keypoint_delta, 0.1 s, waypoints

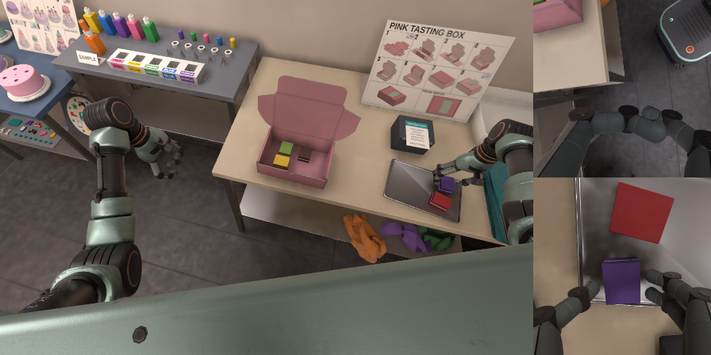R 606 708 382, -1 100 0, -96 -1 28, 51, tips 0 -34 145, 12 34 146, -12 34 146. L -258 606 387, 34 94 9, -41 23 -88, 5, tips 0 30 138, 12 22 98, -12 -6 141. Base. Camera 747, 0 87 49, 100 0 0

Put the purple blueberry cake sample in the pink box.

R499510500507500499498501500t500498500i500502500m500502500 L499500500502499503498501495t500500500i500500501m500500500 B500500500
